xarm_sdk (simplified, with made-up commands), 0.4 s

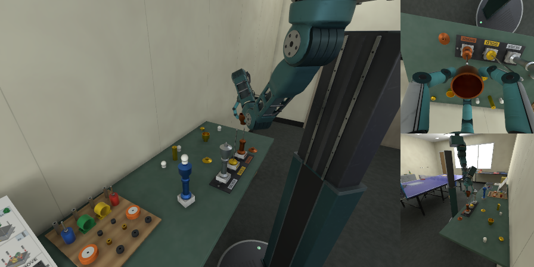R 11 -457 276, 0 0 -100, 91 42 0, 50, tips 0 -33 152, 29 17 152, -28 16 152. Base. Camera 463 454 697, -19 -86 -47, -98 21 1
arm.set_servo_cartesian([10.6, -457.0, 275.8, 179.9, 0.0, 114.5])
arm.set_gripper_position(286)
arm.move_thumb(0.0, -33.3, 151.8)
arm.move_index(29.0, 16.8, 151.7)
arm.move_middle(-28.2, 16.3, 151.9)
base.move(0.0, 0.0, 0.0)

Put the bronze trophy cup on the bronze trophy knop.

arm.set_servo_cartesian([1.9, -451.9, 262.5, 180.0, 0.1, 114.5])
arm.set_gripper_position(203)
arm.move_thumb(0.0, -21.4, 147.6)
arm.move_index(13.3, 7.7, 145.6)
arm.move_middle(-12.4, 7.0, 145.5)
